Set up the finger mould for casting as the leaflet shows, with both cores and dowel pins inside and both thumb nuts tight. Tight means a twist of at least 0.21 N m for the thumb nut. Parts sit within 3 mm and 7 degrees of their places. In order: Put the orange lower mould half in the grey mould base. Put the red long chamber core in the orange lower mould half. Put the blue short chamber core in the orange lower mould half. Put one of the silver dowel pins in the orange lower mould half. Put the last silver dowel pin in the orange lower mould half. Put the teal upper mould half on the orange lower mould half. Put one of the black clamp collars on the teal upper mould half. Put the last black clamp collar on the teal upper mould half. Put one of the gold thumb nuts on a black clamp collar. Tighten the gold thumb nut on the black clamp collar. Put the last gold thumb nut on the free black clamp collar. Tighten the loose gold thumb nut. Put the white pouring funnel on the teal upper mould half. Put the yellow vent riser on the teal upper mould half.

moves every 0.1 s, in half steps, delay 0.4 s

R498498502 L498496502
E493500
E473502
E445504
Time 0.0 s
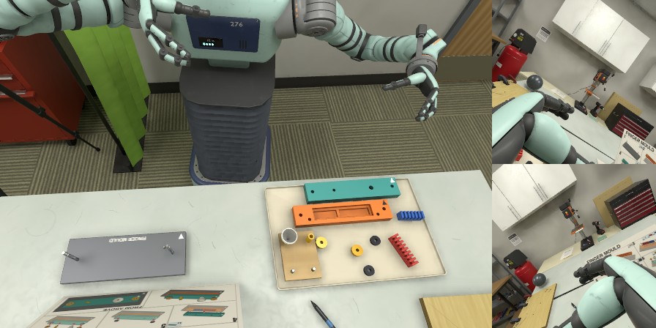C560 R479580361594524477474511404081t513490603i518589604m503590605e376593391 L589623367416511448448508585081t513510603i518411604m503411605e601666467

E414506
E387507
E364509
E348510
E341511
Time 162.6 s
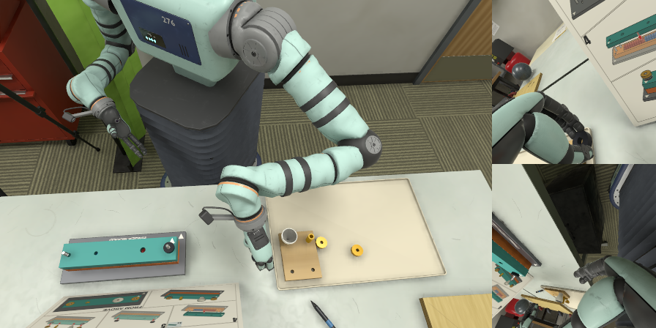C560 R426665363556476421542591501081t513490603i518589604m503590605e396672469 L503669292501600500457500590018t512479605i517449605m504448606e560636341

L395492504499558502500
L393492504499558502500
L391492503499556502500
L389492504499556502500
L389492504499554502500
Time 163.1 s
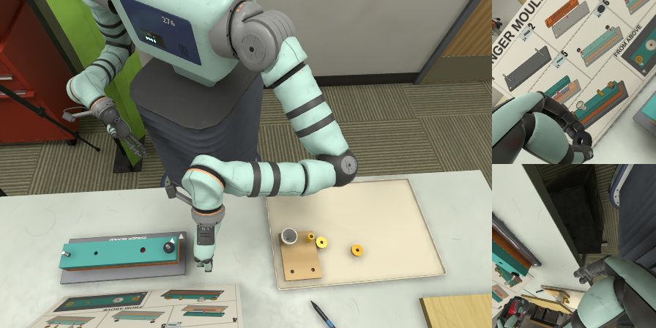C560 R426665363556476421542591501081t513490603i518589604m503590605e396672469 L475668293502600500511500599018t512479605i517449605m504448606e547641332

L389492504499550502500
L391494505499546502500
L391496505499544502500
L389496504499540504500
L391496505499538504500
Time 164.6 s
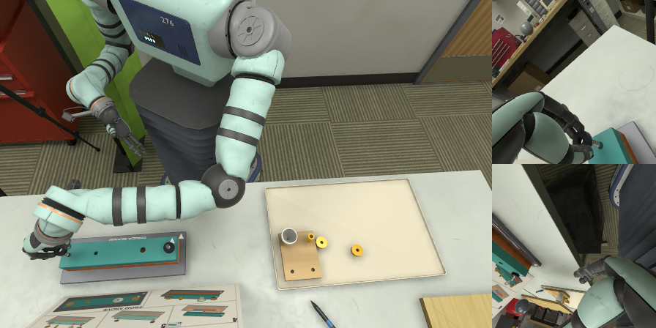C560 R425665363556475421542591501081t513490603i518589604m503590605e396671469 L397671296500600498594501535018t512479605i518449605m504448606e490637322

L500500500
L502502501
L501502503
L501502503
hold
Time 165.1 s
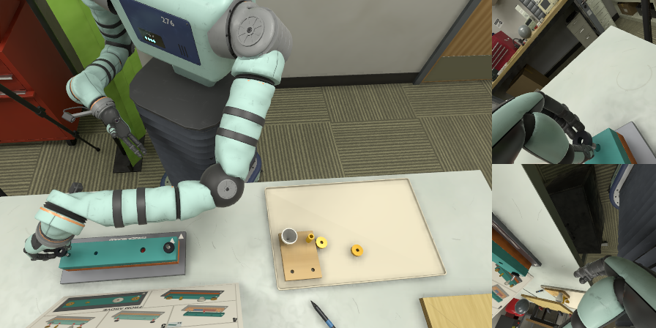C560 R426665363556475421542591501081t513490603i518589604m503590605e396671469 L397672296499600498594501534018t512479605i518449605m503448606e490638322

L502500501
L502502501
L502502501
hold
hold
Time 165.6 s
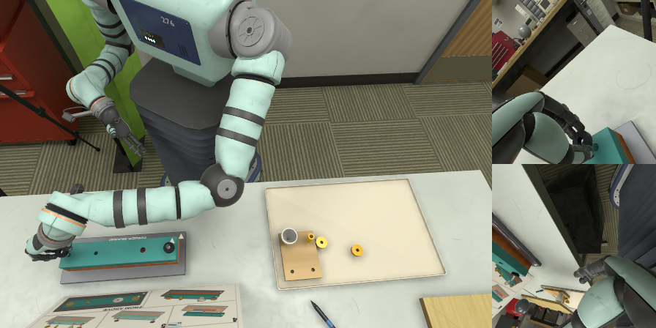C560 R426665363556475421542591501081t513490603i518589604m503590605e396671469 L397673296499600498594501534018t512479605i518449605m503448606e490638322

hold
L501504503
L501510503
L500514500
L500514500
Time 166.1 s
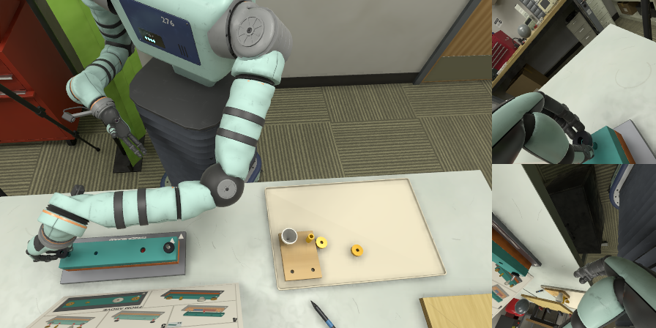C560 R426665363556475421542591501081t513490603i518589604m503590605e396671469 L397674296499600498594501534018t512479605i518449605m503448606e490638322

L501510503
L501506503
L502504501
L502502501
L501500503
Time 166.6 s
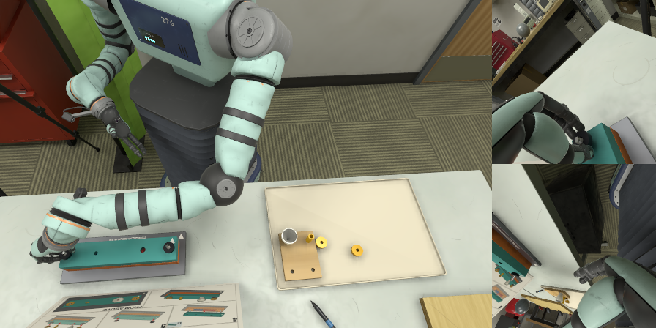C560 R426665363556475421542591501081t513490603i518589604m503590605e396671469 L397678296500600498594501534018t512479605i518449605m503448606e490640323

hold
hold
hold
Lt499495499i500502499m500503499
Lt500501500i500501500m500501500
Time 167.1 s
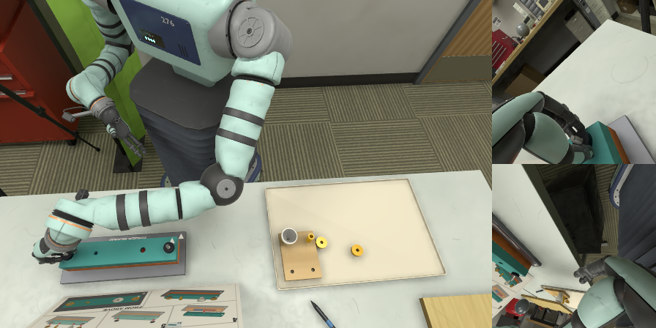C560 R426665363556475421542591501081t513490603i518589604m503590605e396671469 L397680296499600498594501534018t512479605i518449605m503448606e490640324

Li500499500m500499500
Lt500501500i500498500m500498500
Lt500501500i500497500m500497500
Lt500503500i500497500m500497500
Lt500506500i500491500m500491500
Lt500504500
Lt500501500
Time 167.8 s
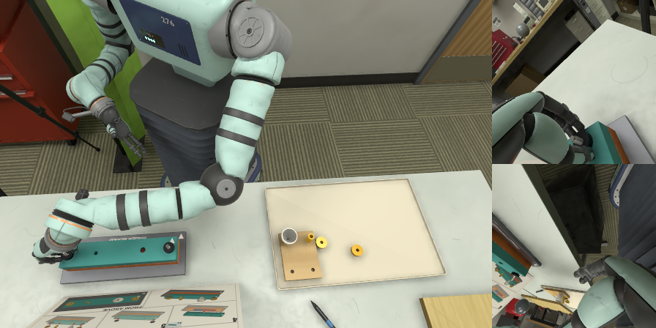C560 R426665363556475421542591501081t513490603i518589604m503590605e396671469 L397680296499600498594501534022t512481605i518447605m503446606e490640324

hold
Lm500500499
hold
hold
hold
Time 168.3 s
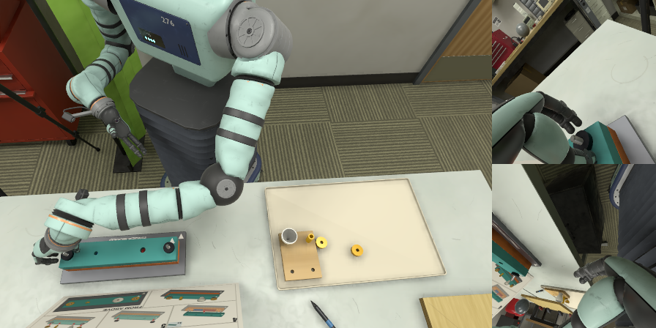C560 R426665363556475421542591501081t513490603i518589604m503590605e396671469 L397680296499600498594501534034t512484605i518438605m503437606e490640324

L502488501
L502476501
L510464501500496500500
L522454503500490500500
L549458504500484500500t500503499i499496500m500496500
L583474505500476500500
L604486506500472500500
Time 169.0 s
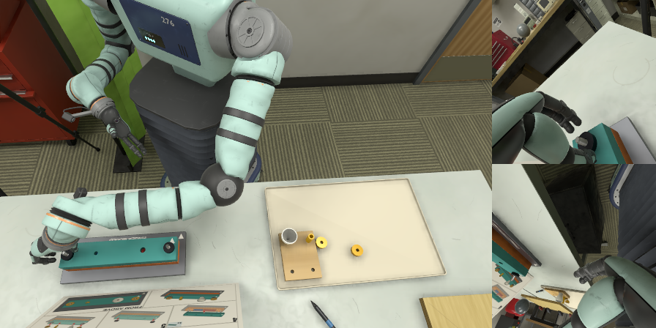C560 R425665363556475421542591501081t513490603i518589604m503590605e396671469 L398675296500600498594501535034t512484605i518438605m503438605e491639323

L610492506503470499500
L610494506503468499500
L610496506501466498500
L610496506501462498500
L608498505501460498500
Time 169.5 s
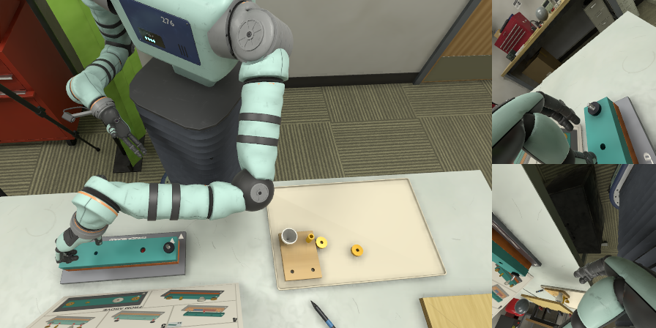C560 R426665363556475421542591501081t513490603i518589604m503590605e396671469 L420669297499600498584502555041t512487604i517434605m503434605e511642321

L610498506503456499500e578502531
L610498506503454499500
L609500508501452498500
L609502508501448498500
L610502506501446498500
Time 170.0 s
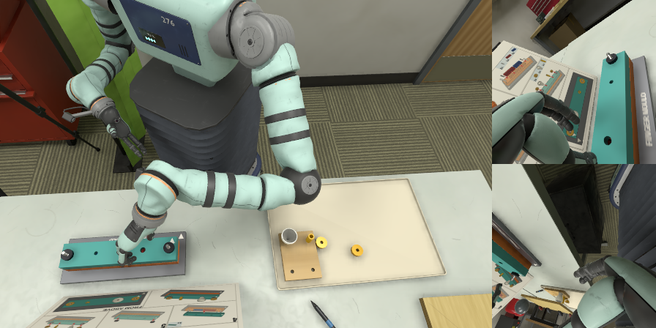C560 R426665363556475421542591501081t513490603i518589604m503590605e396671469 L450668298499600498558502581041t512487604i517434605m503434605e536643328

L608500505501446498500
L610500506501444498500
L610502506501444498500
L610504506501444498500
L610504506501444498500
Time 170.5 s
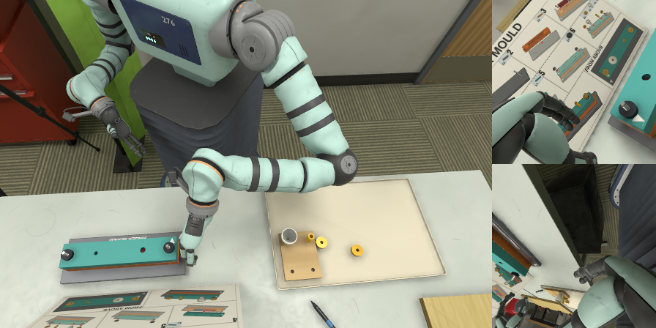C560 R426665363556475421542591501081t513490603i518589604m503590605e396671469 L480669299499600499514501599041t512487604i517434605m503434605e555639338

L610504506501446498500
L610504506501448498500
L609504508501450498500
L609504508501452498500
L610506506501454498500
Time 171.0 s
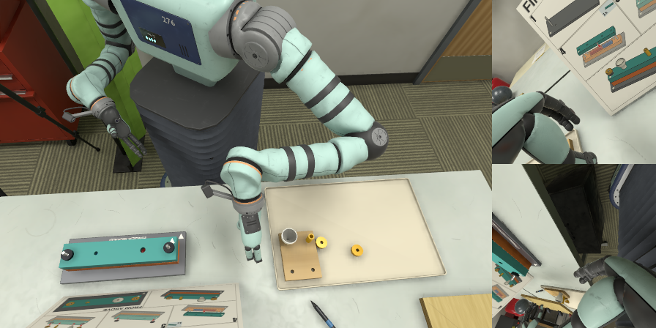C560 R426665363556475421542591501081t513490603i518589604m503590605e396671469 L510670300499600499462500593041t512487604i517434605m503434605e571631350

L610508506501458498500e526488555
L609508508501462498500e519496555
L611510508501464498500
L607512507499466497500
L603512508499470497500
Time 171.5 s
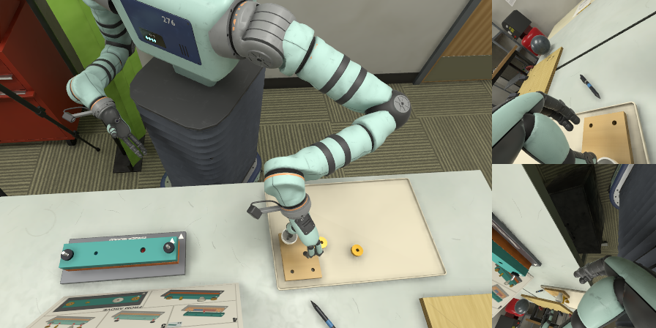C560 R426665363556475421542591501081t513490603i518589604m503590605e396671469 L540672301499600500427499568041t512487604i517434605m503434605e581624365

L592516508501474498500
L578518507501478498500
L556520504499482497500
L533522503499486497500
L516518503501490498500
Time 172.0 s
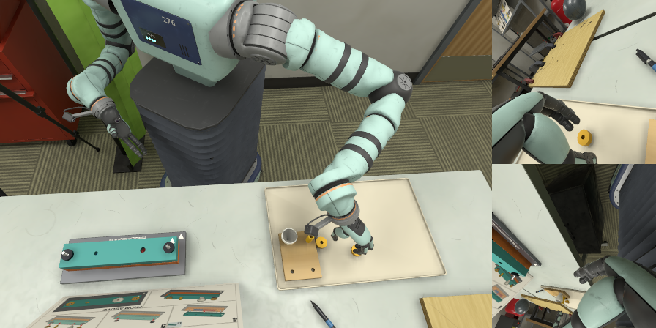C560 R426665363556475421542591501081t513490603i518589604m503590605e396672469 L568676302499600500410499544041t512487604i517434605m503434605e584624377

L506508502
L501500503
hold
hold
L499514502
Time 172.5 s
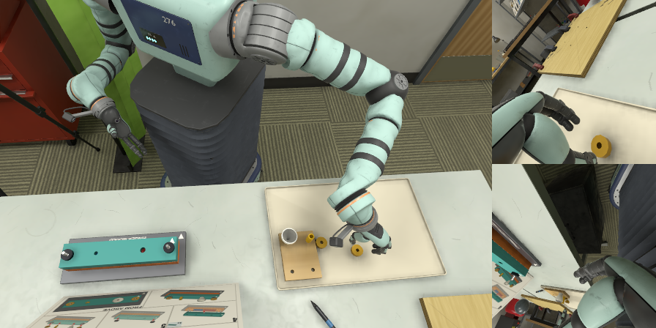C560 R426665363556476421542591501081t513490603i518589604m503590605e396672469 L576682302500600500406500534041t512487604i517434605m503434605e583626378

L500532500
L500534500
L499530502
L499526504
L499522504
L499516502
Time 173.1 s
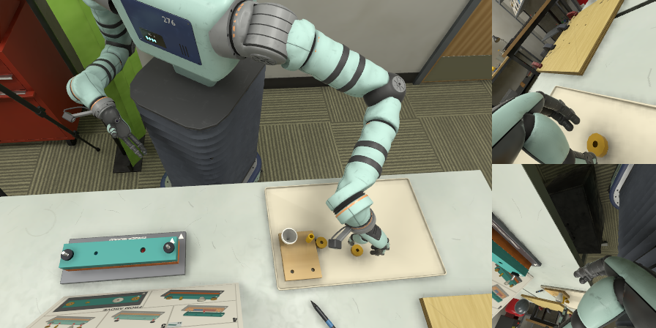C560 R426665363556476421542591501081t513490603i518589604m503590605e396672469 L577687302500600500406500534041t512487604i517434605m503434605e582629378

L499508502
L499502502
hold
hold
Lt501497500i500503500m500502500
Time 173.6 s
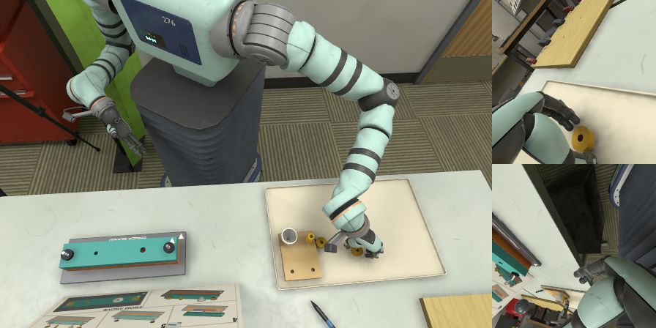C560 R426665363556476421542591501081t513490603i518589604m503590605e396672469 L577694302500600500406500534041t512487604i517434605m503434605e581632378

Lt501495500i500505500m500505500
hold
Lt500496500i500505500m500505500
Lt500497500i500505500m500505500
Li500505500
Lt500497500i500505500m500504500
Lt500497500i500505500m500504500
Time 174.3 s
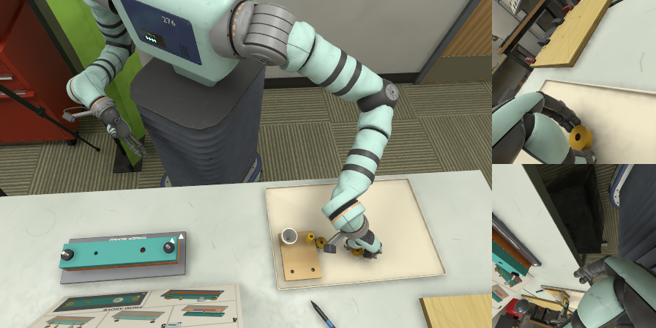C560 R426665363556476421542591501081t513490603i518589604m503590605e396672469 L577694302500600500406500534032t513483604i517438605m503438605e581632378

Lt500501500i500501499m500504500
Lt500502500i500500499m500505500
Lm500502500
Lt500494500i500504500m501500500
Lt501489498i500507499
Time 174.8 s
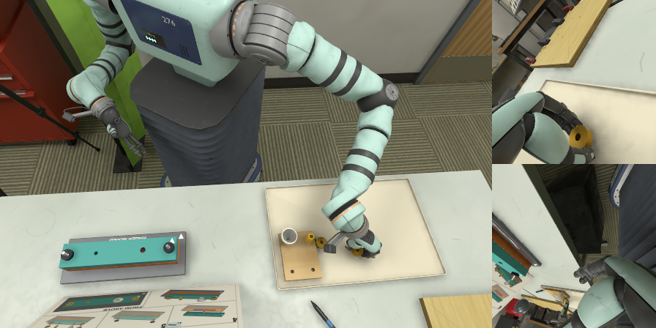C560 R426665363556476421542591501081t513490603i518589604m503590605e396672469 L577694302500600500406500534025t513481604i517444606m503444605e581632378

Lt500494499i500505499m500500499
L499496502t500495499i500505499m500502499
L499492502t500494499m500503499
L499484502t501493499i500506499
L499470502t501492499
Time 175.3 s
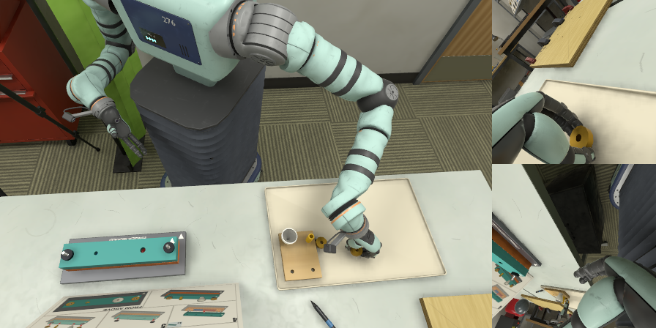C560 R426665363556475421542591501081t513490603i518589604m503590605e396672469 L577694302500600500406500534023t513481604i518445605m504445605e581632378

L499462502i500506498
L499458502t501491498i500507498
L499460502t501490498m500503499
L499474502t501488498i499508498
hold
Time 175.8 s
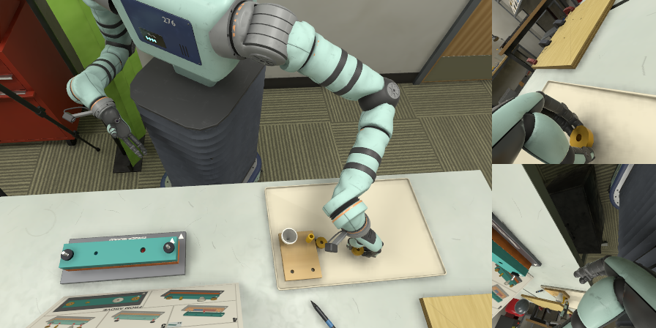C560 R426665363556475421542591501081t513490603i518589604m503590605e396672469 L577690302500600500406500534023t513481604i518445605m504446605e582630379

hold
hold
L487480502500504500500
L472462501498508499500e508480496
L449458500498512499500
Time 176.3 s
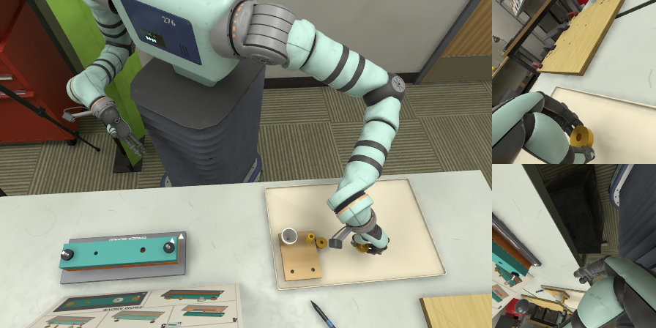C560 R426665363556476421542591501081t513490603i518589604m503590605e396672469 L577684302500600500406500534022t513480605i518445605m503446605e583628379

L426462500500514500500
L411466500502518501500
L403470499500520500500
L397476499499522502500
L397478499499526502500
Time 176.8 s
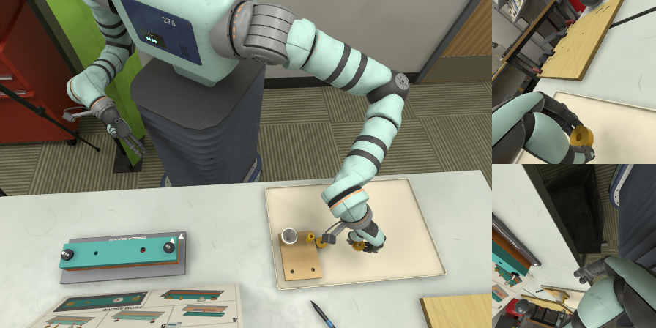C560 R426665363556475421542591501081t513490603i518589604m503590605e396672469 L568677302500600499408501540022t513480605i518445605m503446605e583625376

L397480499500530500500
L395482498501530503500
L395482498501532503500e466514438
L395484498499534502500e460526442
L394486500499534502500e454532444
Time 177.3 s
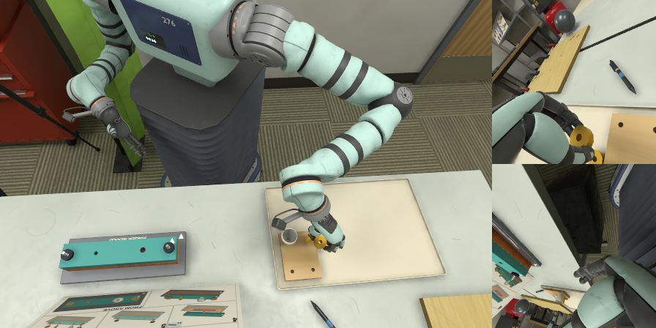C560 R426665363556476421542591501081t513490603i518589604m503590605e396672469 L542671301501600499419501559022t513480605i518445605m503446605e580623361

L394488500499534502500e447536444
L392488499499534502500e440540446
L392490499501534503500e433542450
L392490499501532503500e428540452
L394492500499530502500t502489497i500509497m500502499
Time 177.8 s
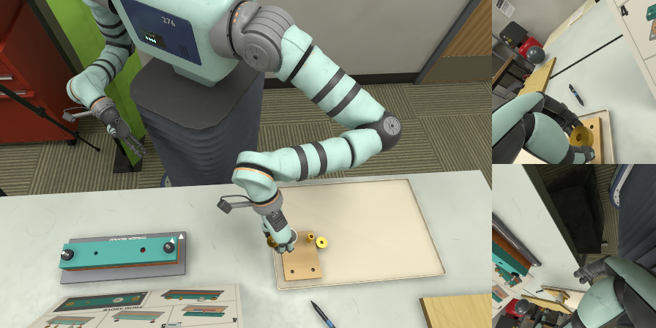C560 R426665363556476421542591501081t513490603i518589604m503590605e396671469 L513668301500600498441502581022t513480605i518445605m503446605e568629344

L394494500499528502500
L394496500499524502500
L399498499499520502500
L407500500499518504500e419530483
L419504502499516502500
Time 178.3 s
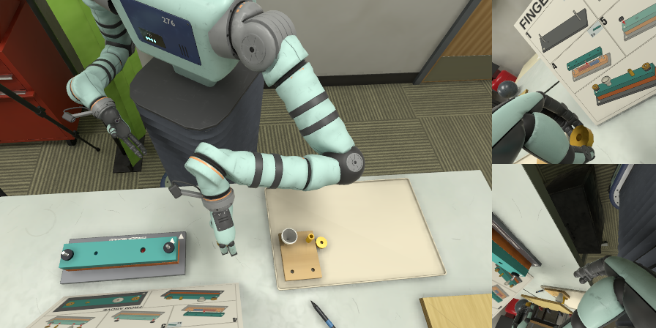C560 R426665363556476421542591501081t513490603i518589604m503590605e396672469 L485667300500600499467501594022t513480605i518445605m503446605e547639331

L436510502499514502500
L461516502
L484520503499504502500
L497514503
hold
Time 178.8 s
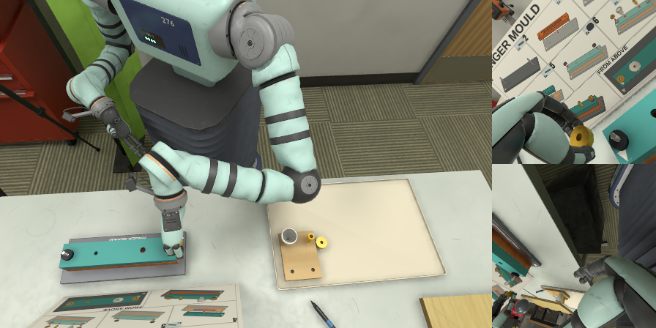C560 R426665363556475421542591501081t513490603i518589604m503590605e396672469 L460668299499600499484501599022t513481604i518445605m503447605e528645326

Lm500501500
L499496502
hold
L501498503
L503500503
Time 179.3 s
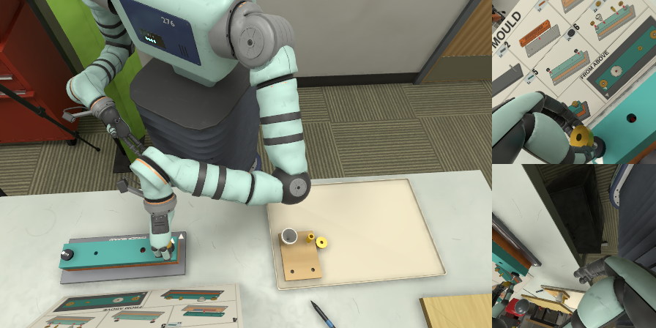C560 R426665363556475421542591501081t513490603i518589604m503590605e396672469 L457672299498600499487501599022t513481604i518445605m503447605e527647327

L501502503
L501502503
L501502503501500498500
L499502502
L499500502
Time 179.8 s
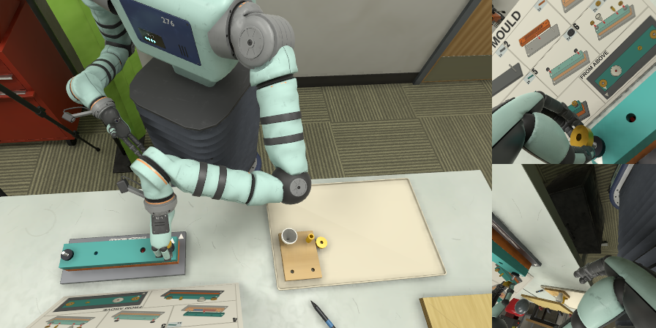C560 R426665363556475421542591501081t513490603i518589604m503590605e396672469 L457673300498600498487501599022t513480604i518445605m503446605e527647327

L501500503
L501500503
hold
hold
L499500502
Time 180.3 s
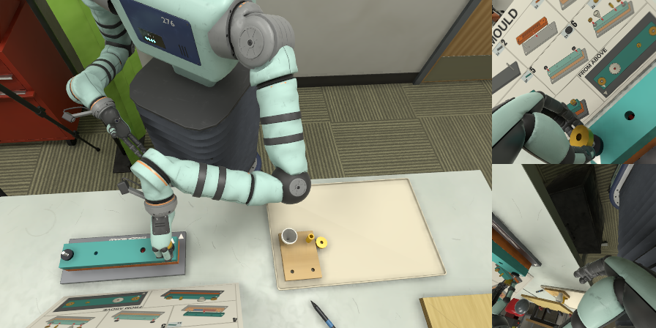C560 R426665363556475421542591501081t513490603i518589604m503590605e396672469 L457674300499600499487501599022t513480604i518445605m503446605e527647328

L499504502
L499504502
L499504502
L499502502
L499500502
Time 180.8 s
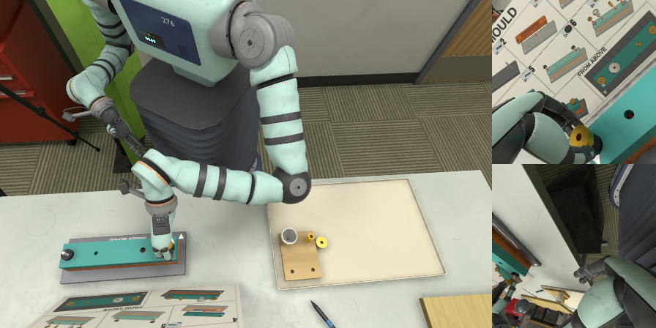C560 R426665363556475421542591501081t513490603i518589604m503590605e396672469 L457675300499600499487501599022t513480604i518445605m503446605e527647328

hold
hold
L499498502500546500500t503487497i499511497m500502500
L499498502500594500500t503483496i499513496m500504499
L499496502499610502500t503483495i499514495
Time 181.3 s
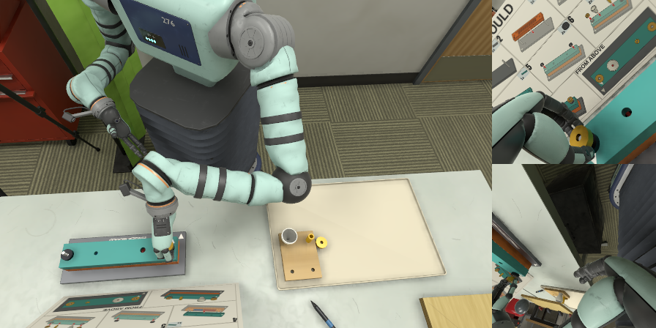C560 R426665363556475421542591501081t513490603i518589604m503590605e396672469 L457676300499600499487501599022t513480604i518445605m503446605e527648328

L499498504501610503500t502482495i499515495m501504499
L499498504501612503500
L499498504501612503500
L501498504501610503500
L501498503500608500500
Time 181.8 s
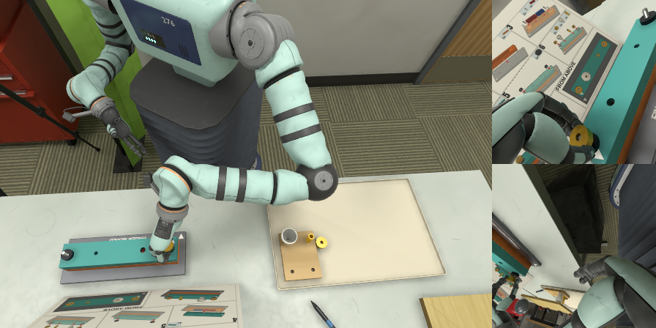C560 R426665363556475421542591501081t513490603i518589604m503590605e396672469 L457676300499600500550501586021t514480604i518445605m503447605e545633326

L501498503500608500500
L499496502501608503500
L501496503504610501500
L501496504502612501500
L501498504500610500500
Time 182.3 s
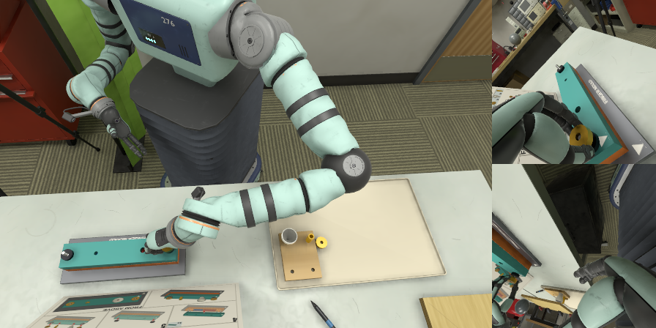C560 R426665363556475421542591501081t513490603i518589604m503590605e396672469 L457677300500600500600500500021t514479604i518445605m504446606e546621321

L501496504501610498500
L501496503501610498500
L501498503499602497500t501487497i500512497
L501496503499564497500t500496499i500504499m500501499
Lt500501500i500499500m500499500
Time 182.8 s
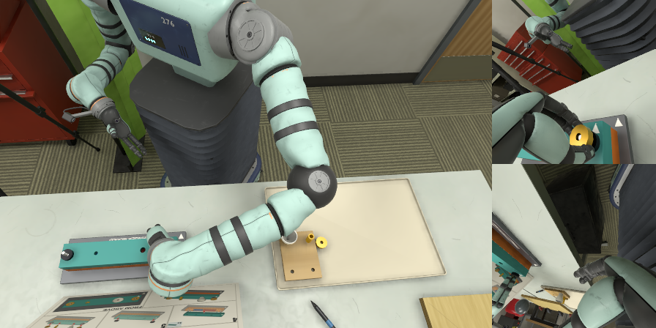C560 R426665363556476421542591501081t513490603i518589604m503590605e396672469 L457677300500600501550501414021t514479604i517445605m504446606e525623314

L502498501498504499500t500501500i499499500m500498500
Lt500501500i500498500m500498500
Lt500502500i500498500m500497500
Lt500506500i500494500m500493500
Lt499506500i500494499m500491499
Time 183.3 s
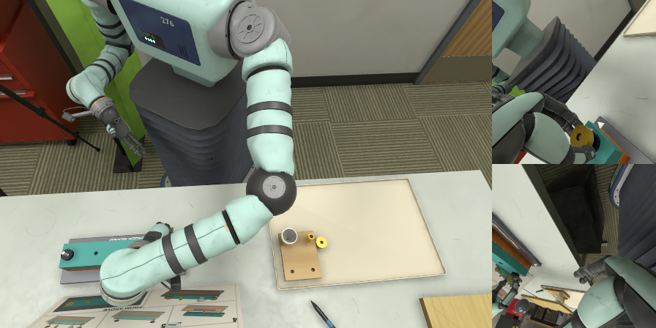C560 R426665363556475421542591501081t513490603i518589604m503590605e396672469 L457676300501600501493501400024t514481604i518443606m504445606e513621312

Lt499503500m500494499
Lt499500500i500498500
L501496503
L501494503499500502500
L502494501499492502500
